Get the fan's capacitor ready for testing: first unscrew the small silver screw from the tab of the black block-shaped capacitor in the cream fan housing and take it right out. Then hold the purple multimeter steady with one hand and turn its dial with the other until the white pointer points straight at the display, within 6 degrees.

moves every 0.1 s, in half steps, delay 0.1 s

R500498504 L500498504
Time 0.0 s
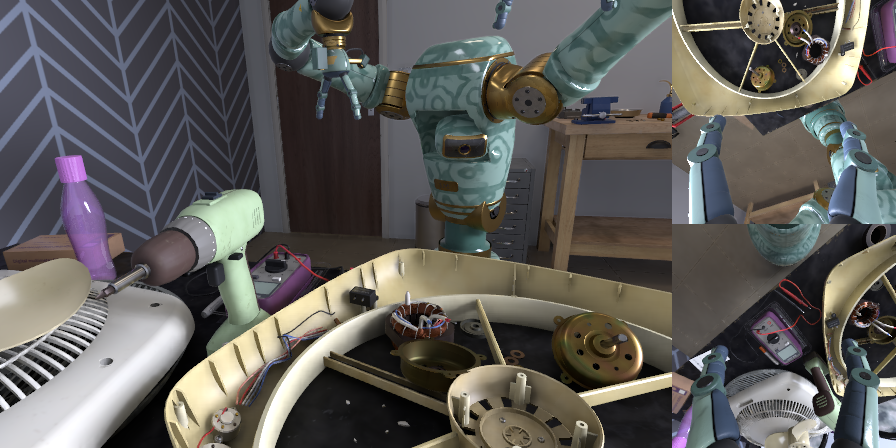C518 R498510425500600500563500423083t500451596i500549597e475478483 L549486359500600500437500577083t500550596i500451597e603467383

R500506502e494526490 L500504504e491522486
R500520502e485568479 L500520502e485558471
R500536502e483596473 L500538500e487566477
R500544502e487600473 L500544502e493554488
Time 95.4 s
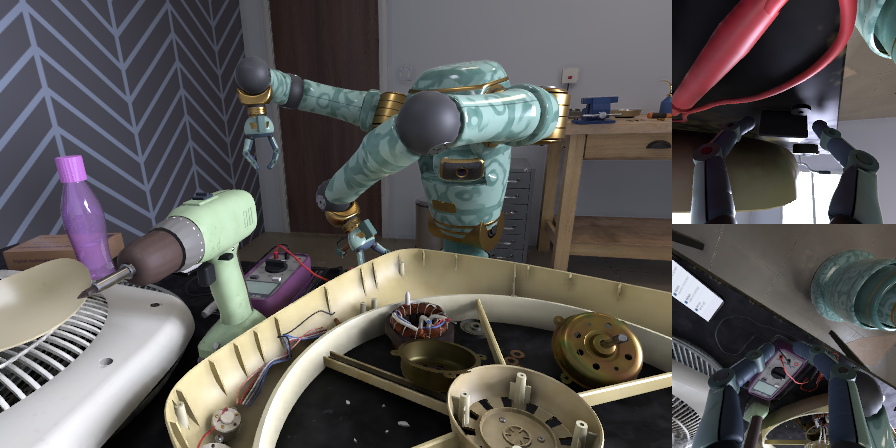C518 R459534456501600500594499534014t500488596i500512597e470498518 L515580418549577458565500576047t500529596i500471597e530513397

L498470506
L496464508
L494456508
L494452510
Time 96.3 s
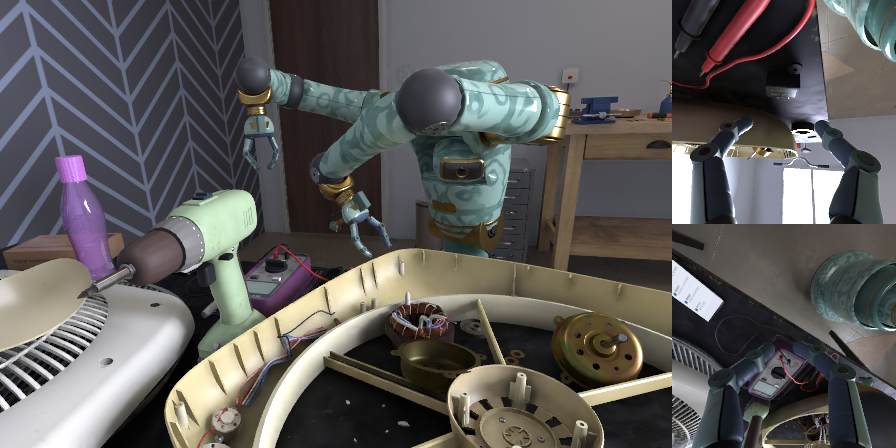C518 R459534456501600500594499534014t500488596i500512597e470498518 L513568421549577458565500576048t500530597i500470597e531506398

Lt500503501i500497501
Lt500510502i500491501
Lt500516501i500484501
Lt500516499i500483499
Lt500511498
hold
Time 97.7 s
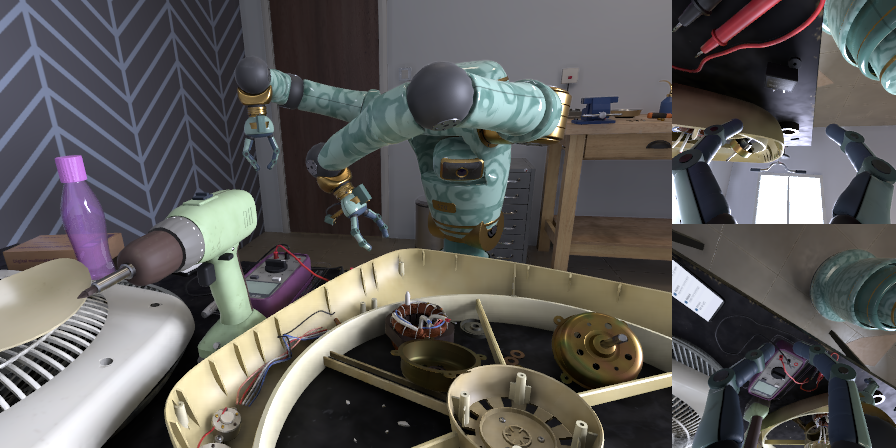C518 R459534456501600500594499534014t500488596i500512597e470498518 L513564421551582474544500590054t500534589i500469589e535504393

L502476500505466512500t500490495i500510496e523484479
L504478498505466512500t500492498i500510498e521480483
L504478498505464512500t500488499i500512499e523484481
L502478496503464512500t500487497i500508497e525490479
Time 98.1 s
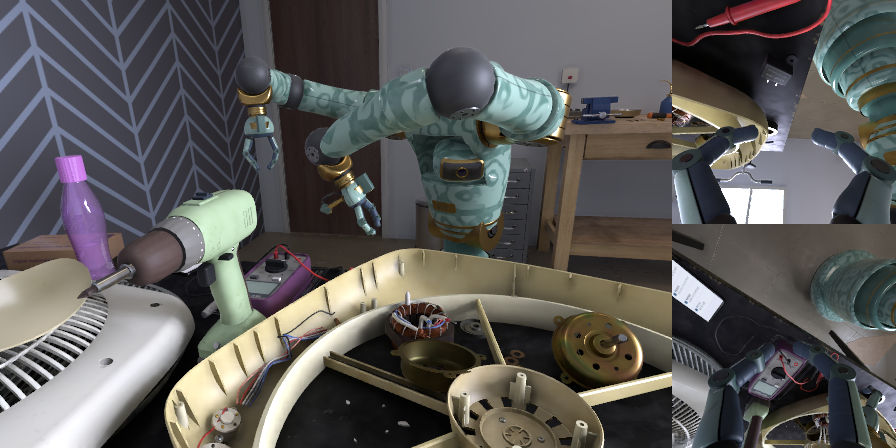C518 R459534456501600500594499534014t500488596i500512597e470498518 L513559421548587491519500598030t500521584i500481585e540500389

L502478494501466512500t500496500i500504500
L502478490501466512500t500502501i500503501
L501480488499466514500t500503501
L499484486499464514500t500499501
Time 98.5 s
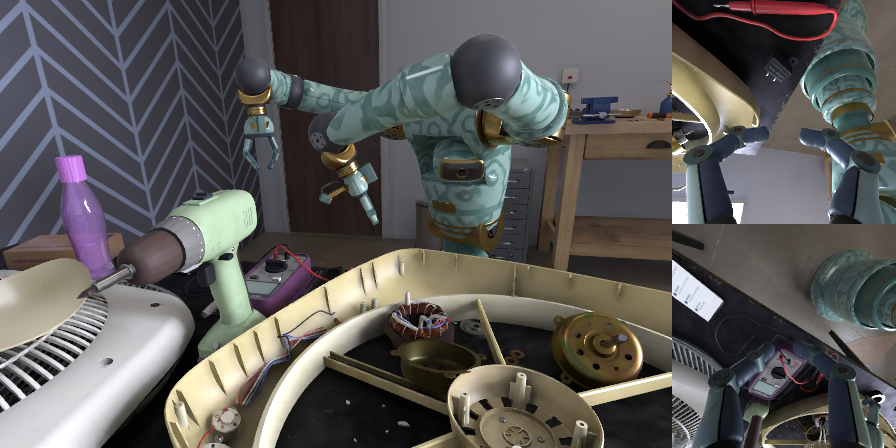C518 R459534456501600500594499534014t500488596i500512597e470498518 L513555419540591503492500600020t500517584i500486585e546497384

L499488482499464512500t500497498i500506497
L499492480499466512500t500489494i500516489
L499494480497466512500t500498500i500499500
L499496480495466512500
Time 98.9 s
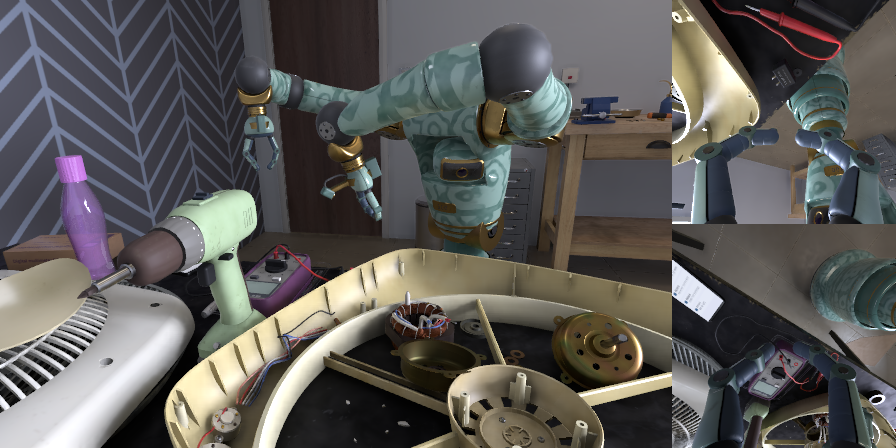C518 R459534456501600500594499534014t500488596i500512597e470498518 L512553415530595511466500594003t500510581i500496580e552496380

L499498478495466512500
L499500478494464510500e522492491
L499500480494464510500
L497498480492466510500
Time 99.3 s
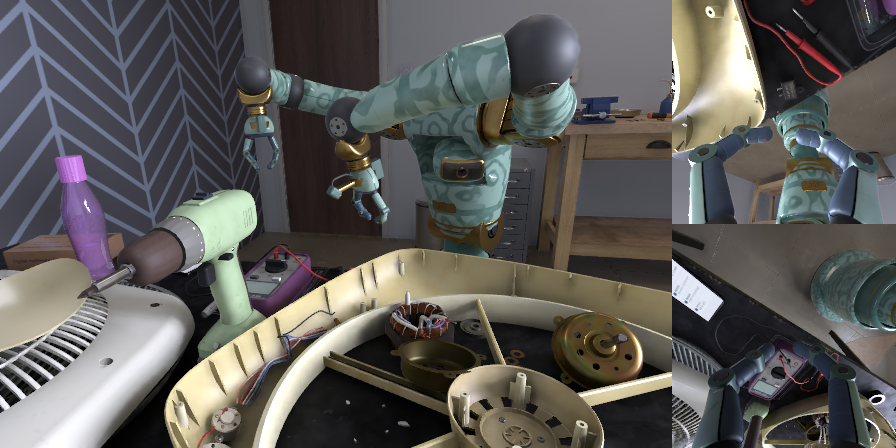C518 R459534456501600500594499534014t500488596i500512597e470498518 L511553410518597513442500581016t500513584i500487585e558494378

L497500480490466510500
L497500480490466510500
L499498480490466508500
L499498480490464506500
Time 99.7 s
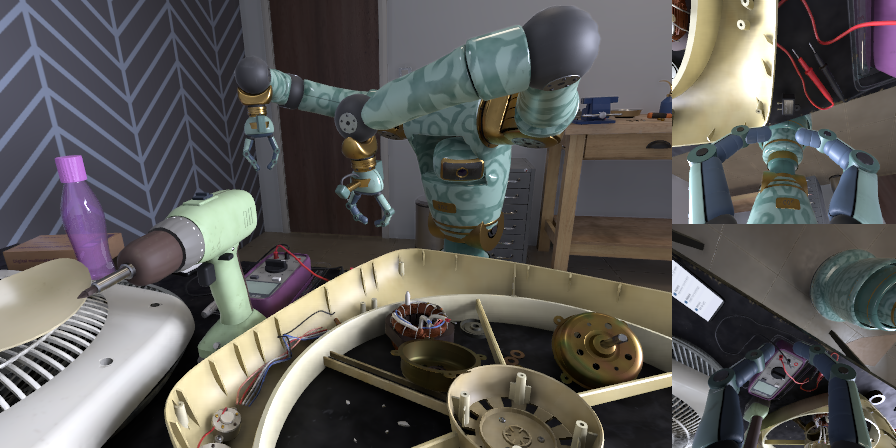C518 R459534456501600500594499534014t500488596i500512597e470498518 L510553406508599510423500563016t500513584i500487585e562493377

L497500480490464506500
L497500480490466506500
L499500482488466507500e504486504
L497498482488466507500
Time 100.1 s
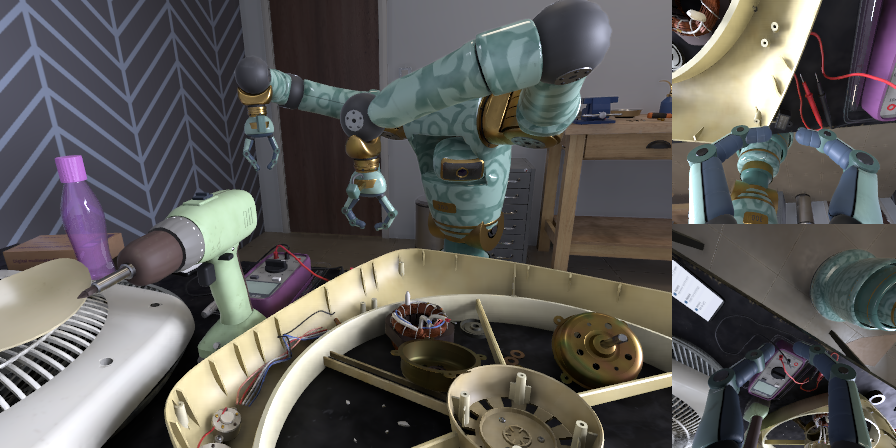C518 R459534456501600500594499534014t500488596i500512597e470498518 L508554401501600503408500540016t500513584i500487585e564491377

L497498482488466505500
L497500480488464503500
L497500480488464503500
L497500480486466503500
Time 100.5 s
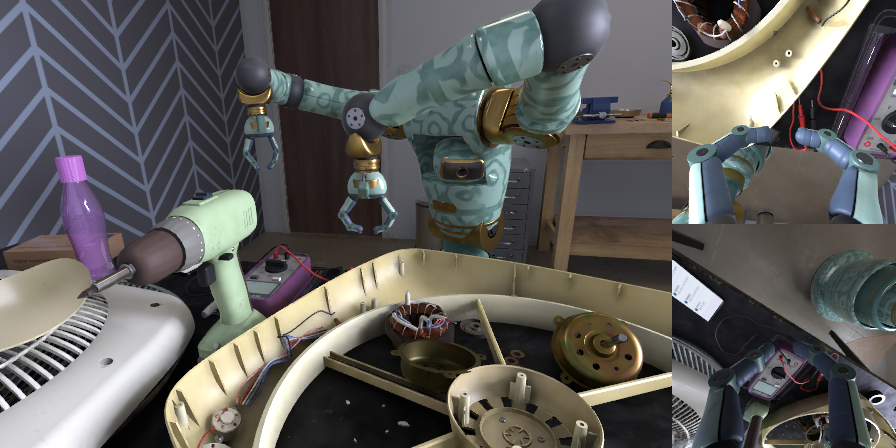C518 R459534456501600500594499534014t500488596i500512597e470498518 L507554396499600494401500514016t500513584i500487585e563488378

L497500482486466501500
L497500482488466501500
L497500480488464501500
L495502480488464499500
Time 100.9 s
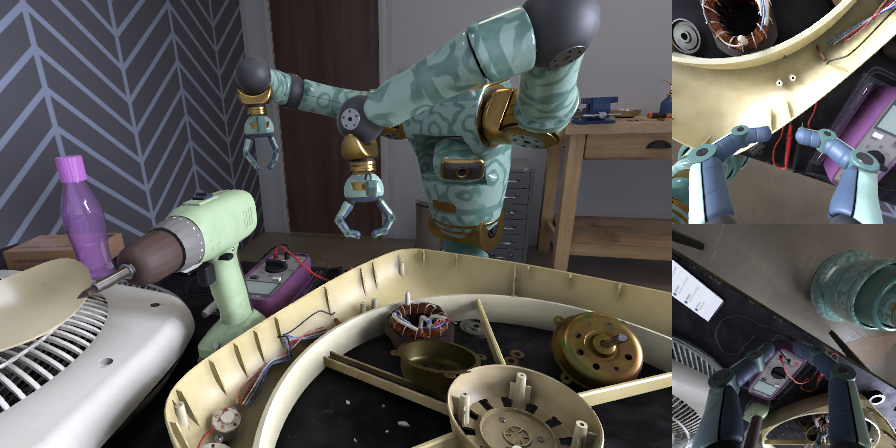C518 R459534456501600500594499534014t500488596i500512597e470498518 L506554392502599484401500487016t500513584i500487585e561487380

L495504482488466497500e478510505
L497508484488466497500e478516503
L497512484488466497500
L497520486490470496500
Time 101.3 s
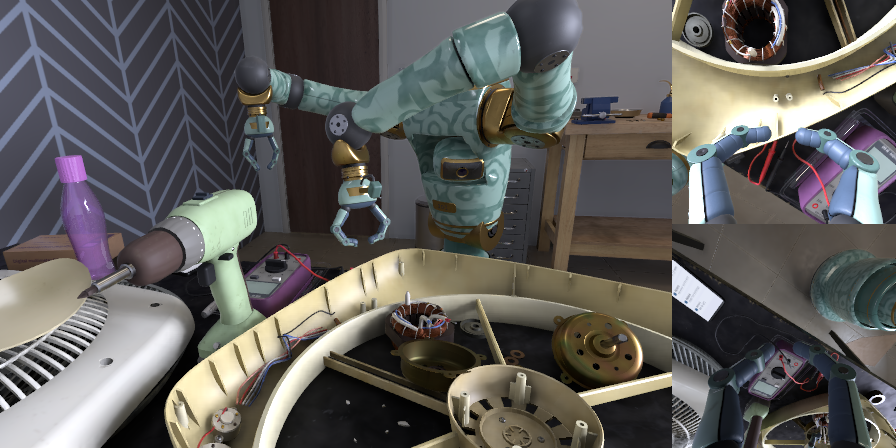C518 R459534456501600500594499534014t500488596i500512597e470498518 L505556388510597477408500462016t500513584i500487585e557489381

L496526490492476496500e474524503
L496532492496486498500e482536495
L498534496e486534495
L500522498
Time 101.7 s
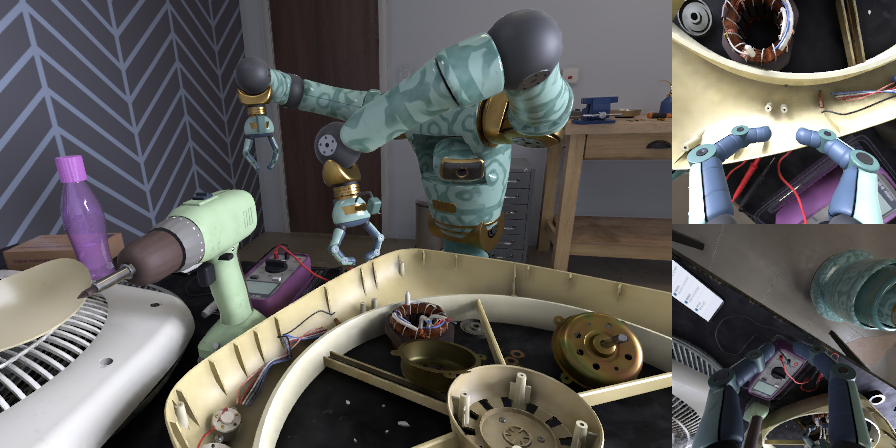C518 R459534456501600500594499534014t500488596i500512597e470498518 L504563386514596474413500451016t500513584i500487585e553494381

L502506500500500500500
hold
hold
L508514492
L513528481
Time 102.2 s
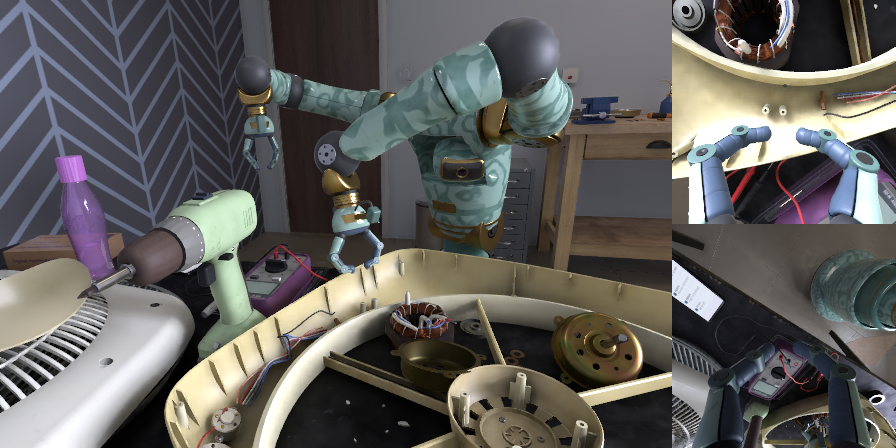C518 R459534456501600500594499534014t500488596i500512597e470498518 L504564386514596474413500451016t500513584i500487585e553496380

L515532477500502500500e507530486
L515534477e513538481
L513538481
L509540486
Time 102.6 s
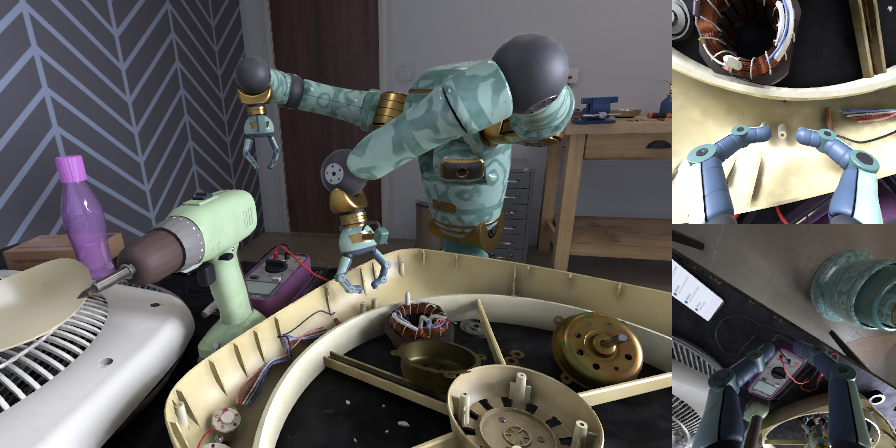C518 R459534456501600500594500534014t500488596i500512597e470498518 L507572381514596474412500452016t500513584i500487585e555502377

L506538492
L504534496500502500500e498532496
L504526498e498532496
L504520498e498524498
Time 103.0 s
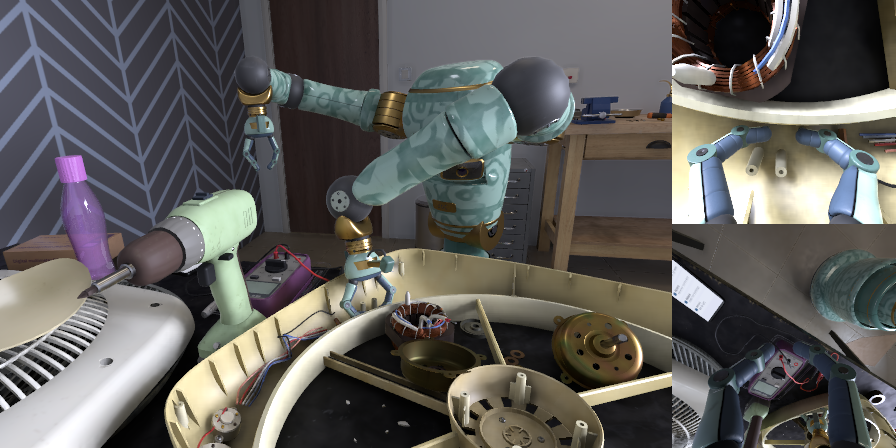C518 R459534456501600500594499534014t500488596i500512597e470498518 L507581379514596474412500452016t500513584i500487585e555508376

L504514500e496516500
L504510500e498510500
Le498508500
L502504500i500500501
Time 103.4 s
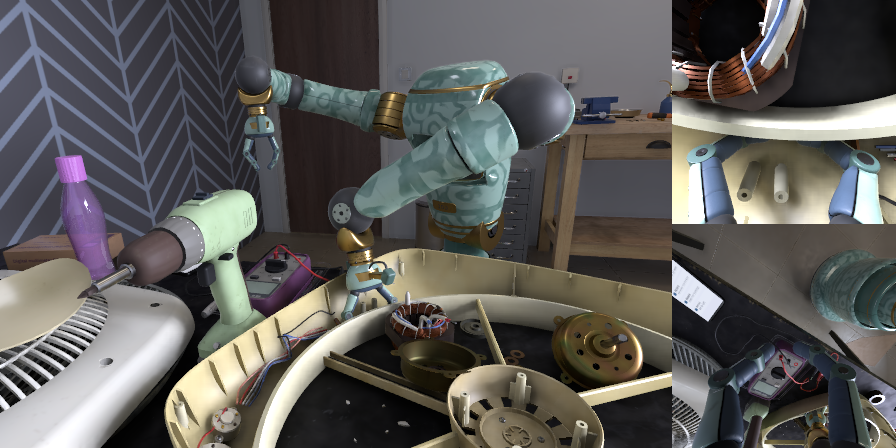C518 R459534456501600500594499534014t500488596i500512597e470498518 L508583379514596474412500452016t500513583i500487584e555510376

Lt500501502
Lt500500501i500502500
Lt500497499i500506498
Lt500496499i500508497
L504502502
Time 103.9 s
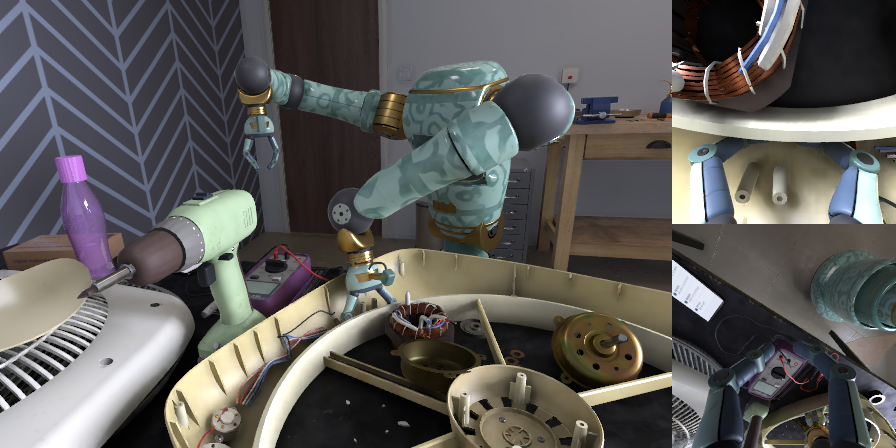C518 R459534456501600500594499534014t500488596i500512597e470498518 L507583378514596474412500452009t500511582i500491582e555510376

Li500504499
Lt500498501i500502500
Lt500498501i500502501
Lt500498501
Lt500498501i500502500
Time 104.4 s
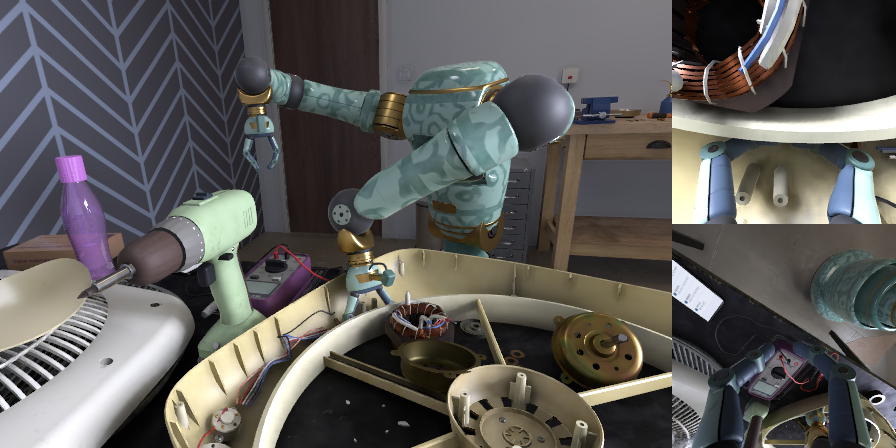C518 R459534456501600500594499534014t500488596i500512597e470498518 L508583379514596474412500452002t500508581i500495582e555510376

Lt500498501i500502500
Lt500498501i500502500
hold
Lt500498500i500503499
hold
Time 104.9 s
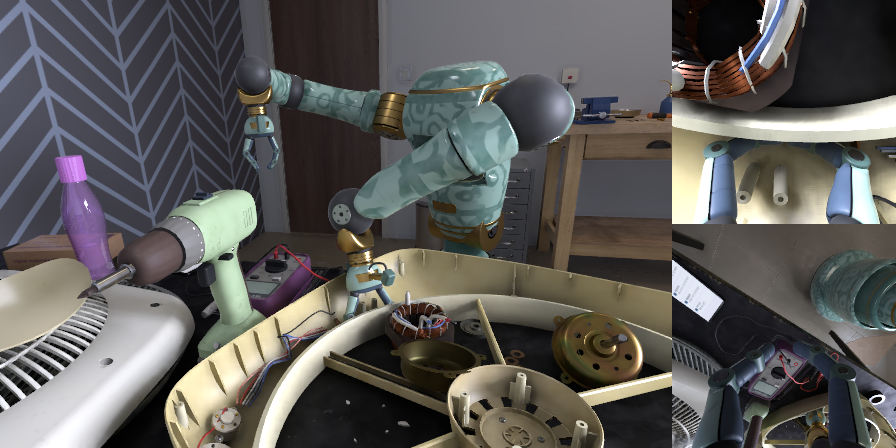C518 R459534456501600500594499534014t500488596i500512597e470498518 L508583379514596474412500452000t500506582i500496582e555510376

hold
L502498502
L502494502
L502490502t500498500i500503499
L502486502i500501500
L500482504t500498500i500502500
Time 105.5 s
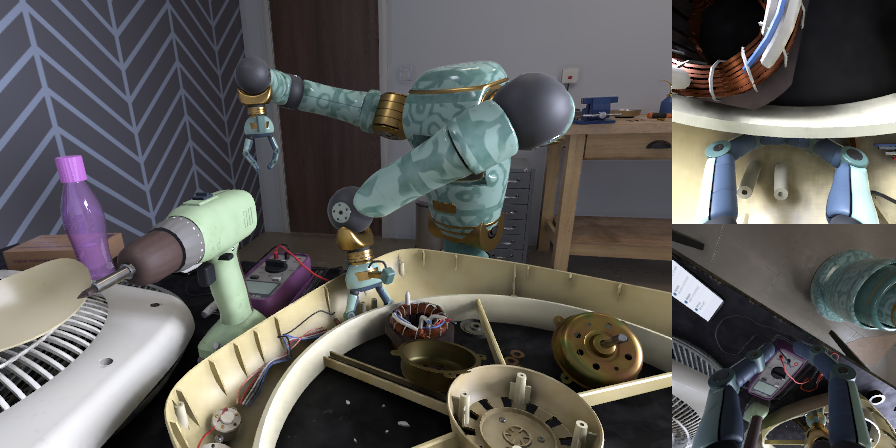C518 R459534456501600500594499534014t500488596i500512597e470498518 L507582379514596474412500453000t500505582i500497582e555509376

L500480504t500497502i500502502
L500478504t500498502i500501502
L500474506t500499500i500503499
L500472506t500496497i500507496
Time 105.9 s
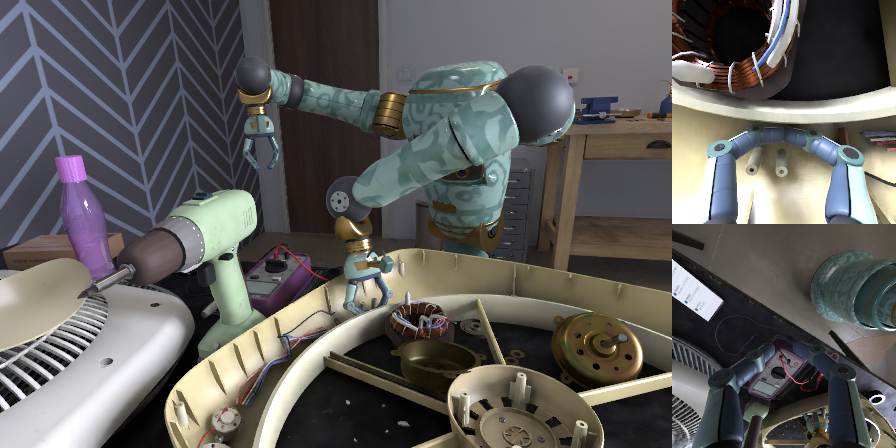C518 R459534456501600500594499534014t500488596i500512597e470498518 L507578380514596474412500452000t500504585i500496585e556507376

L500474504t500498498i500505497
hold
L502496502
hold
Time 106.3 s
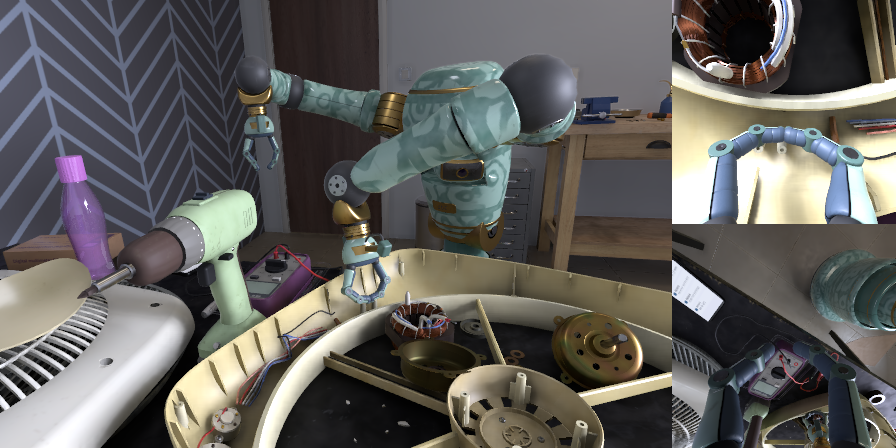C518 R459534456501600500594499534014t500488596i500512597e470498518 L507574380514596474412500452000t500504584i500497585e556505376

L502498502
L496496510t500500499i500501499
L491496520t500506500i500495500
L489496525t500509500i500490500
L491496522
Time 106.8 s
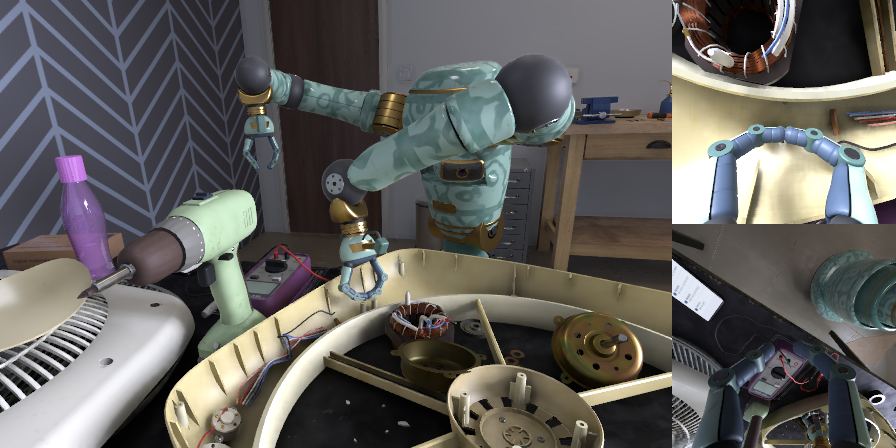C518 R459534456501600500594499534014t500488596i500512597e470498518 L505573383514596474412500452001t500507584i500495584e553505377

L495496514
L500498506
hold
hold
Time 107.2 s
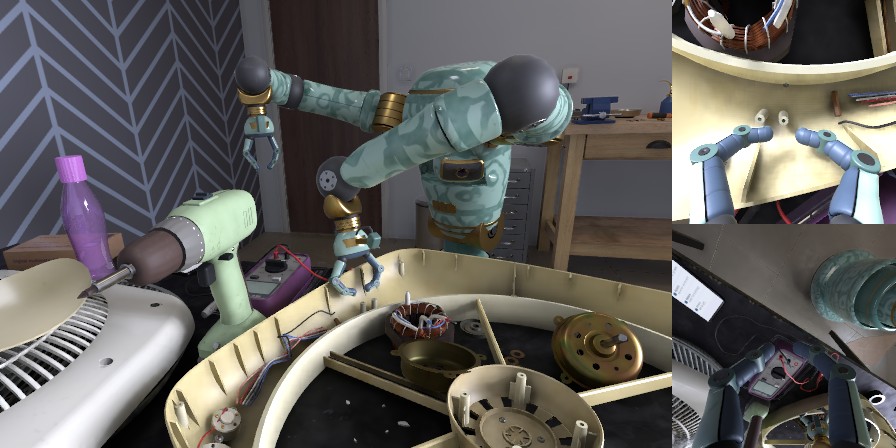C518 R459534456501600500594499534014t500488596i500512597e470498518 L504573386514596474412500452016t500514584i500487585e552505378

L509504488502500502500
L515512475506500504500
L517518471506500504500
L515520473506500504500
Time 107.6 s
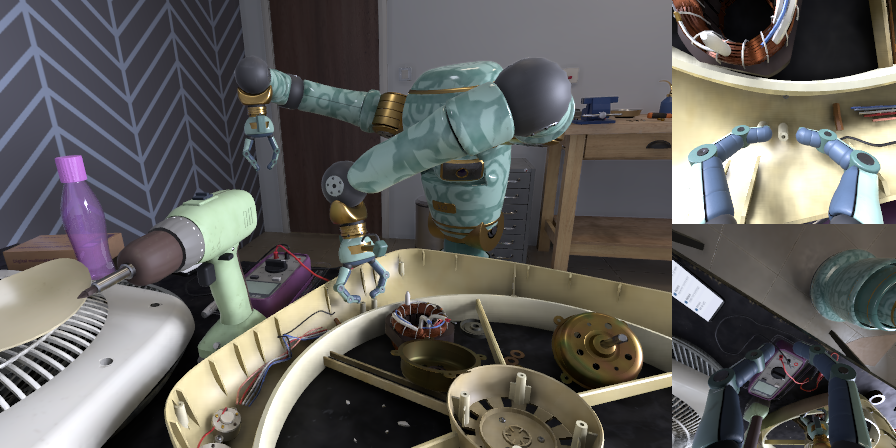C518 R459534456501600500594499534014t500488596i500512597e470498518 L506576382512597477412500452016t500514584i500487585e556507376

L511524481506500504500
L508526490504500504500
L506522496504500502500
L504518498504500502500
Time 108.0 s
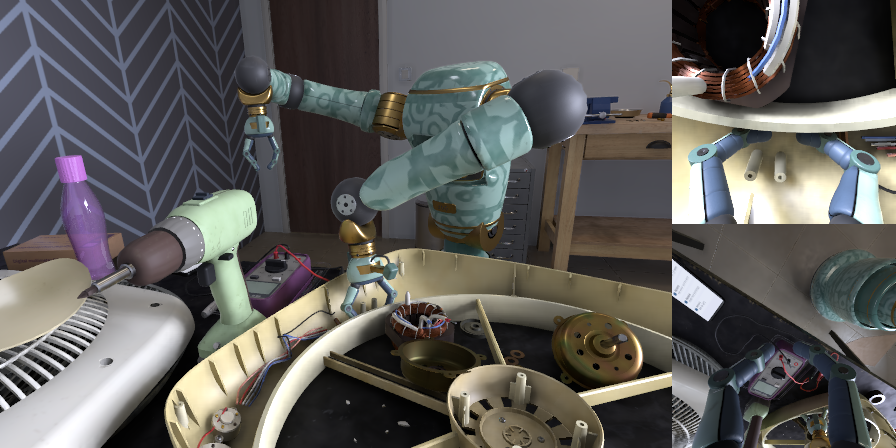C518 R459534456501600500594499534014t500488596i500512597e470498518 L508581379510598481412500452016t500514584i500487585e558510374

L504512498
L504508498502500502500
L502504500
hold
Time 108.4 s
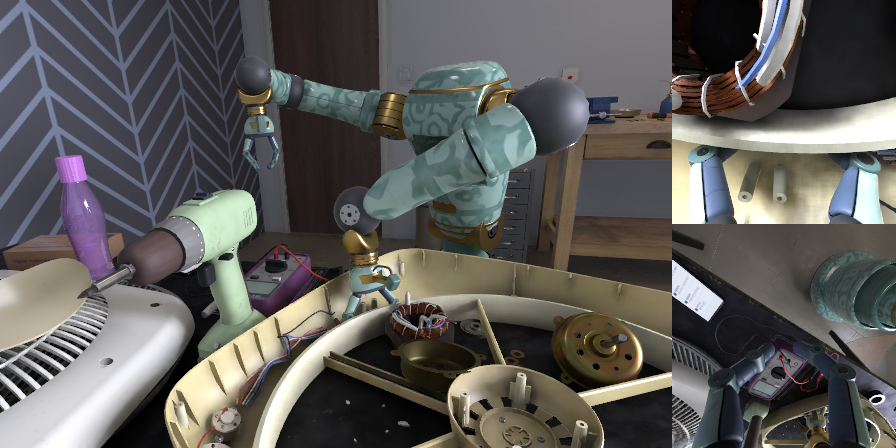C518 R459534456501600500594499534014t500488596i500512597e470498518 L508583378509598483412500452015t500513584i500487584e559511374

hold
Lt500496501i500504501
hold
Lt500496501i500505501
Lt500497500i500505500
Li500505500
Lt500502500i500505500
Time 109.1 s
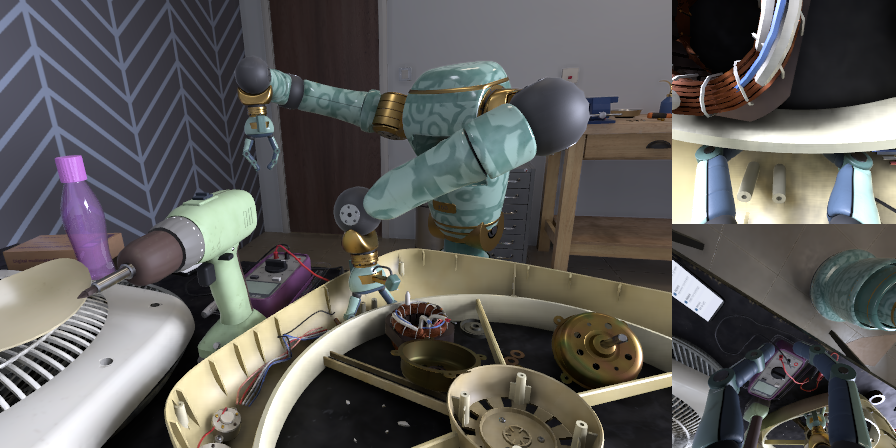C518 R459534456501600500594499534014t500488596i500512597e470498518 L508583378509598483412500452006t500509584i500492584e559512374

Lt500503501i500504501
Li500504501
Lt500500501i500501501
Lt500497499i500503498
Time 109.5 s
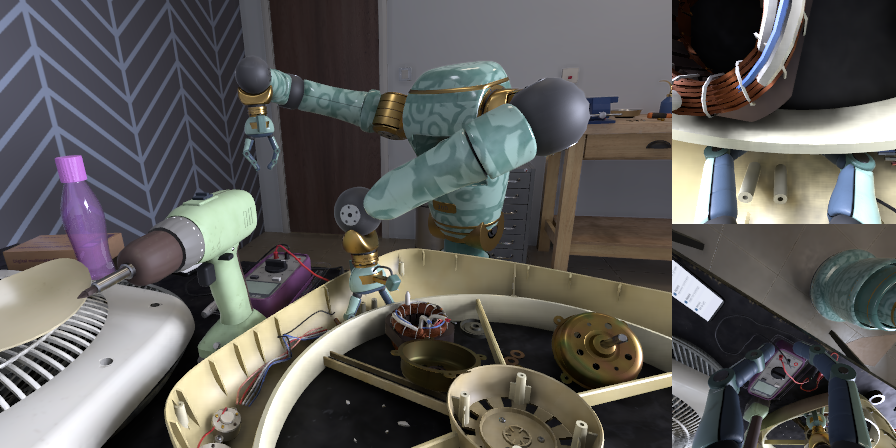C518 R459534456501600500594500534014t500488596i500512597e470498518 L508583378509598483412500452003t500510584i500496584e559512374

Lt500495499i500505497
hold
hold
hold
hold
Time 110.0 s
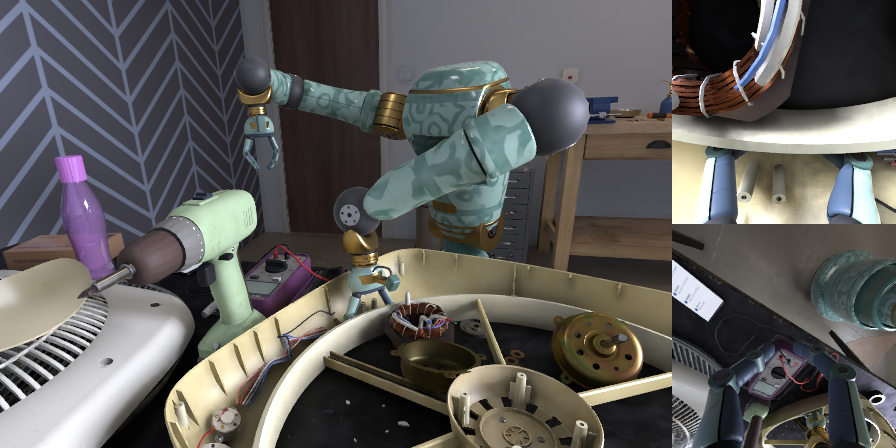C518 R459534456501600500594499534014t500488596i500512597e470498518 L508583378509598483412500452002t500508584i500496584e559512374

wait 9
L502498502
L502494504
L502490504t500498498i500505497
L500488504t500499499i500503498
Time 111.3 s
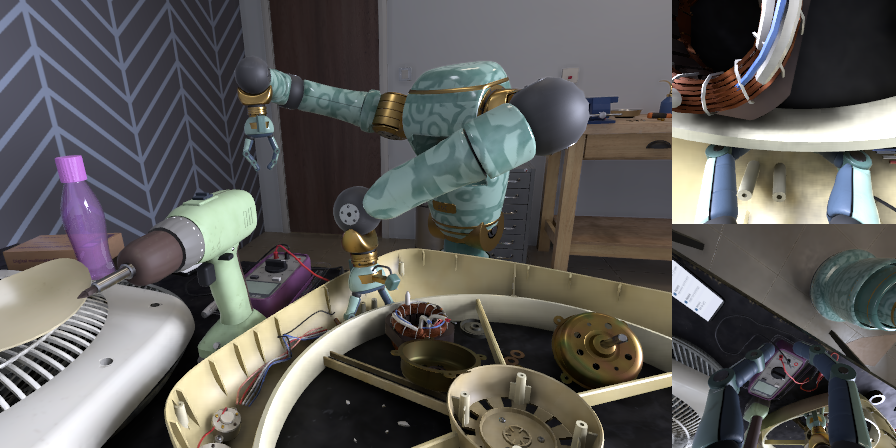C518 R459534456501600500594499534014t500488596i500512597e470498518 L508582379509598483412500453002t500508584i500496584e559511374

L500486504
L500482506t500498499
L500480506i500504498
L500478504
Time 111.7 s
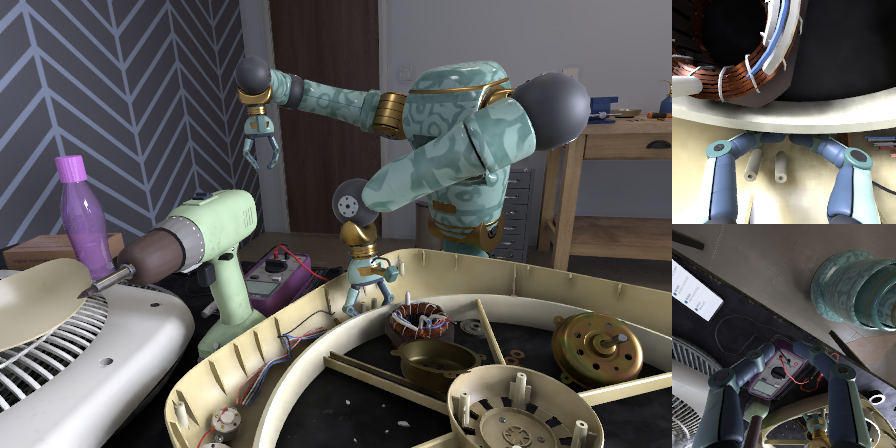C518 R459534456501600500594499534014t500488596i500512597e470498518 L507579380509598483412500453002t500509584i500496584e559509374

L500478504
L500478504
hold
L502494502
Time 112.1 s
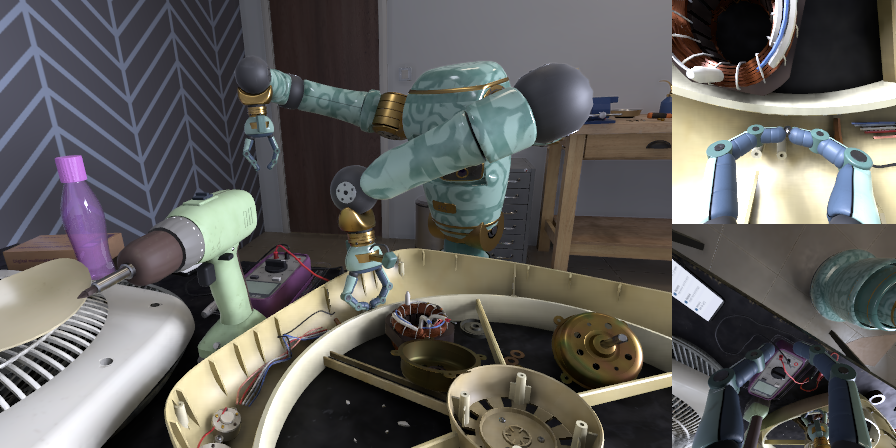C518 R459534456501600500594499534014t500488596i500512597e470498518 L507575380509598483412500452002t500509584i500496585e560507374

L502498502
hold
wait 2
L502492500500516500500
L502484500502532502500
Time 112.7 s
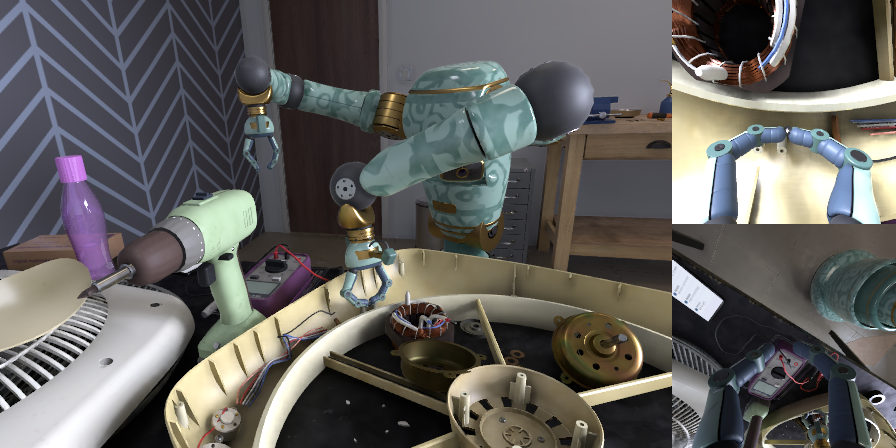C518 R459534456501600500594499534014t500488596i500512597e470498518 L507575380509598483411500454002t500509584i500496585e560507374

L502482502502538502500
L504482502502538502500e508486502
L504480500502536500500e508484500
L502480500502536500500e508496498
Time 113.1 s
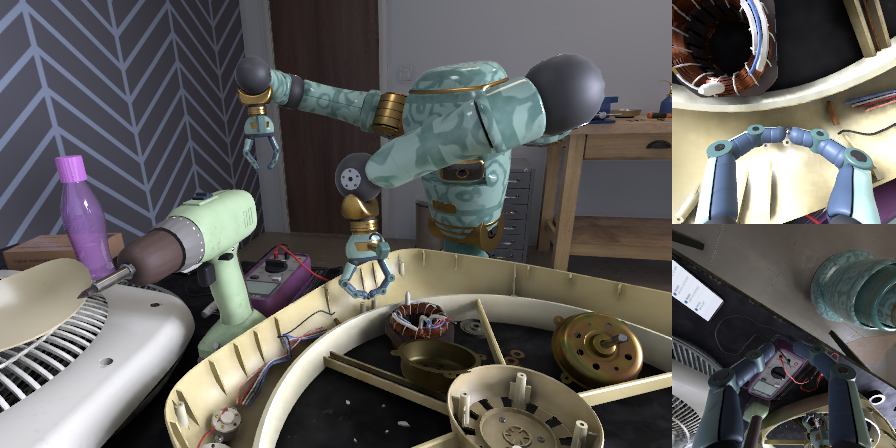C518 R459534456501600500594499534014t500488596i500512597e470498518 L507571380503598483402500481002t500509584i500496585e563504373

L502482500504538500500e514498495
L502484500504538500500e510496498
L502482502502538500500
L502482502502536500500
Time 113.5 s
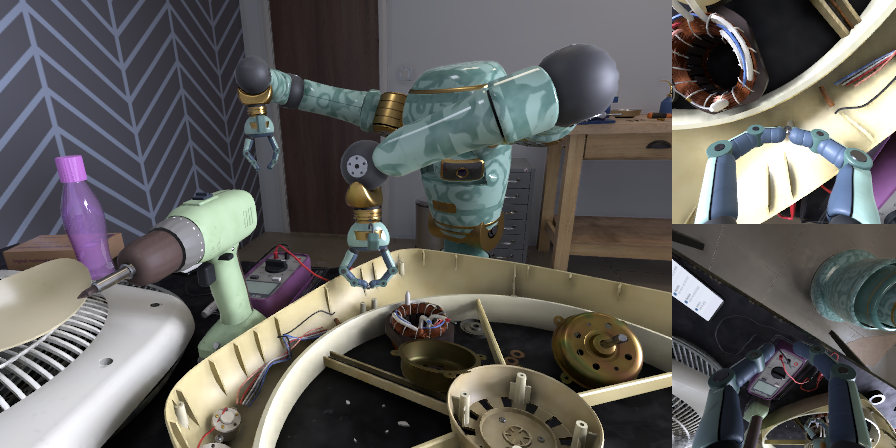C518 R459534456501600500594499534014t500488596i500512597e470499518 L507567380499599485400500509002t500509584i500496585e566503373

L502480500504536500500
L502482500504538500500
L500482500502538500500
L498482502502536500500
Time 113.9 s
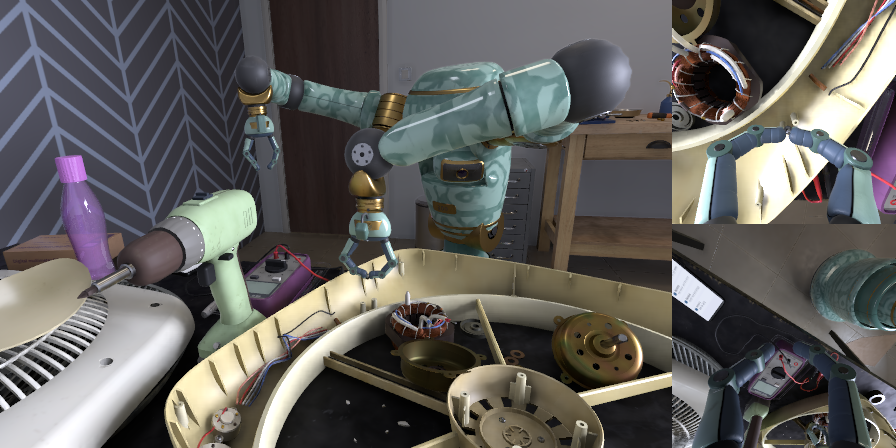C518 R459534456501600500594499534014t500488596i500512597e470499518 L506563380495599488407500537002t500509584i500496585e568502372

L494484502502536500500
L492486502502538498500
L490490504502538498500
L488492505502536498500
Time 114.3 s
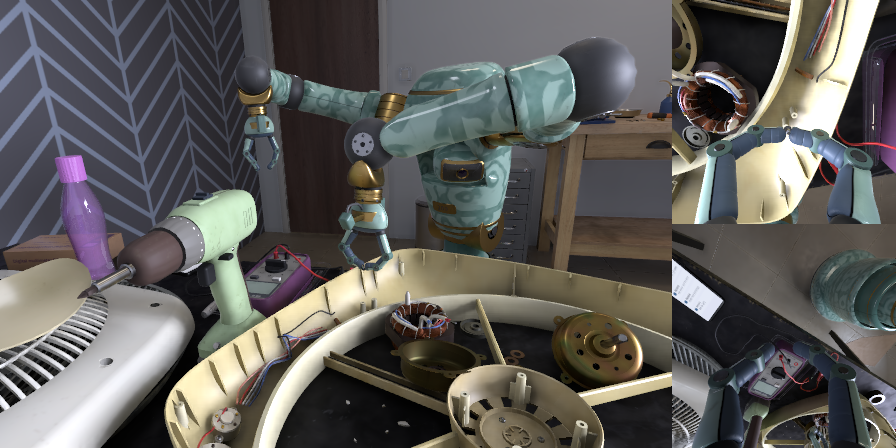C518 R459534456501600500594499534014t500488596i500512597e470499518 L505560381494599491421500562002t500509584i500496585e568502372

L486494505502536498500
L486496505502536498500
L486496507502538498500
L486498505502538498500e478500507
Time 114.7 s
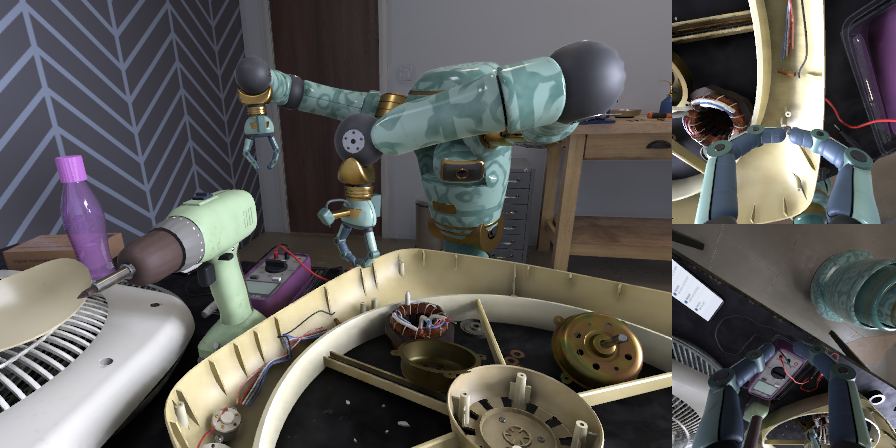C518 R459534456501600500594499534014t500488596i500512597e470499518 L501560382493600495442500581002t500509584i500496585e565503373

L486500505502538498500
L486500505502536498500
L486498505502536498500
L486498507500538498500
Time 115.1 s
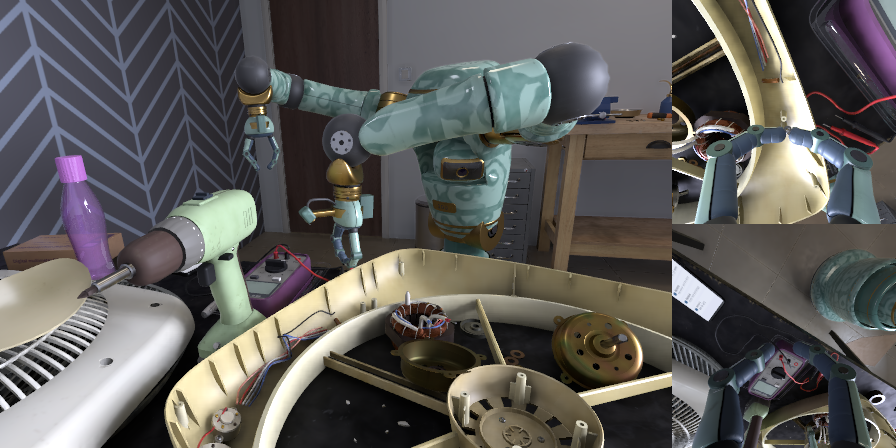C518 R459534456501600500594499534014t500488596i500512597e470498518 L498560383494600498467500594002t500509584i500496585e561503374

L486498507500538498500
L484498505500536498500
L484498505500536498500
L486498505500538496500
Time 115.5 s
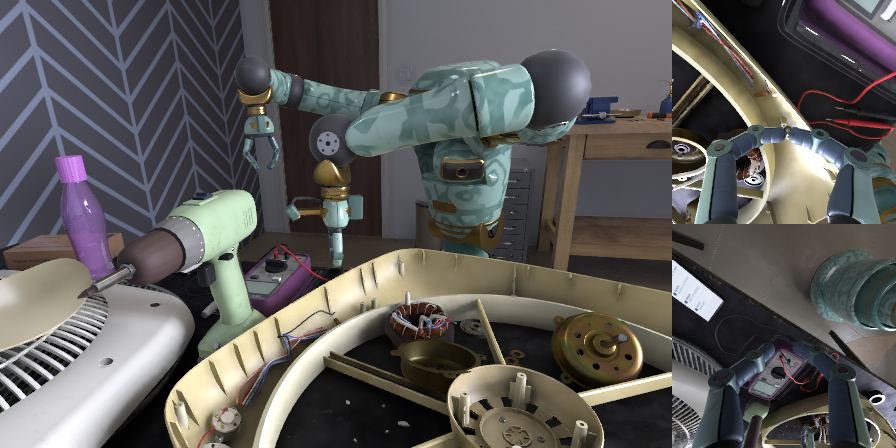C518 R459534456501600500594499534014t500488596i500512597e470498518 L494560384496600500495500600002t500509584i500496585e557505375

L486498505500538496500
L486500505500536498500
L486500505500536498500
L486498505498538498500
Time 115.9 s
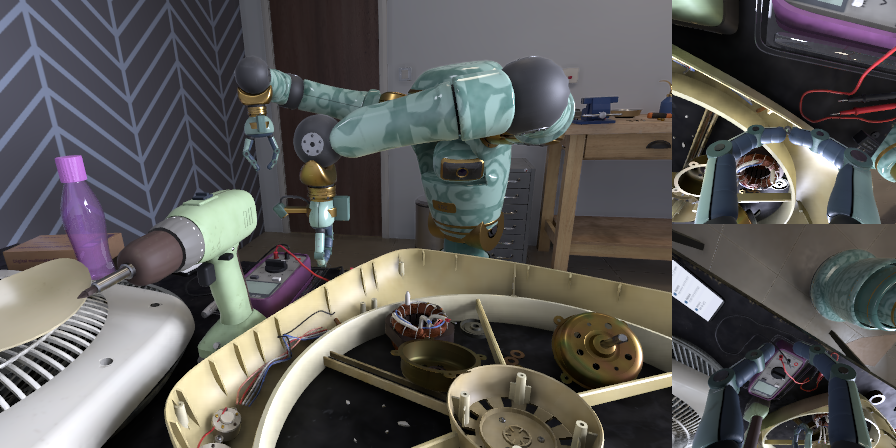C518 R459534456501600500594499534014t500488596i500512597e470498518 L490560384498600501523500597002t500509584i500496585e553506377

L484498507498536498500
L480504507500532498500
L478526507500520498500
L478548505
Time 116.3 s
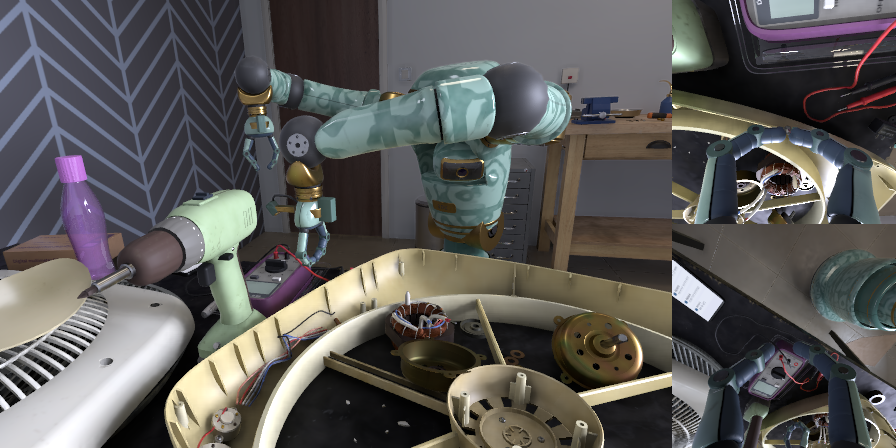C518 R459534456501600500594499534014t500488596i500512597e470498518 L486561386500600500547500588002t500509584i500496585e548509380

L488562503
L500564500
L506558498
L506548498
